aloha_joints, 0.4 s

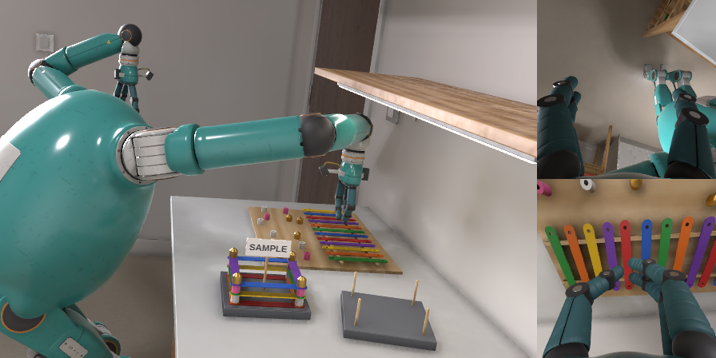R joints 125 72 -92 80 106 -86 -28, 598 -294 86, -1 0 -100, 48 88 0, 5, tips 0 -12 144, 12 10 146, -12 10 146. L joints 140 127 -69 130 -52 116 -48, 265 390 236, 0 -1 -100, 0 -100 1, 126, tips 0 75 145, 12 -74 147, -12 -74 147. Torso joints 353. Base. Camera -433 -1338 537, 58 78 -25, 82 -57 11
[2.437, 2.224, -1.212, 2.276, -0.911, 2.017, -0.842, 1.00, 0.000, 0.075, 0.145, 0.012, -0.074, 0.147, -0.012, -0.074, 0.147, 2.178, 1.257, -1.606, 1.394, 1.851, -1.501, -0.490, 0.04, 0.000, -0.012, 0.144, 0.012, 0.010, 0.146, -0.012, 0.010, 0.146, 0.353, 0.000, 0.000, 0.000]

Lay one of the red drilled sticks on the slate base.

[2.438, 2.224, -1.212, 2.276, -0.911, 2.017, -0.841, 1.00, 0.000, 0.075, 0.145, 0.012, -0.074, 0.147, -0.012, -0.074, 0.147, 2.134, 1.240, -1.606, 1.380, 1.834, -1.461, -0.497, 0.06, 0.000, -0.013, 0.145, 0.012, 0.012, 0.146, -0.012, 0.012, 0.146, 0.353, 0.000, 0.000, 0.000]
